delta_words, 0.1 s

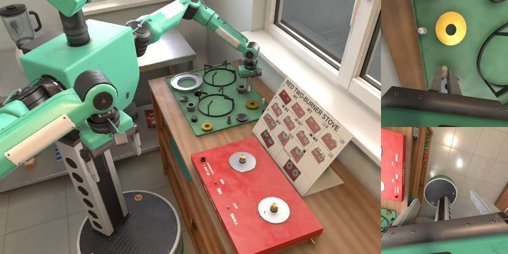R -213 573 551, 0 100 1, -73 0 -69, 110. L 253 984 1460, 0 100 0, -99 0 -11, 12. Base. Camera 1055, -4 65 76, 100 6 0

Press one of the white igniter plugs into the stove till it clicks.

R left 1 tipaway 0 L left 8 up 25 near 28 tipaway 0 close 12 B500500500
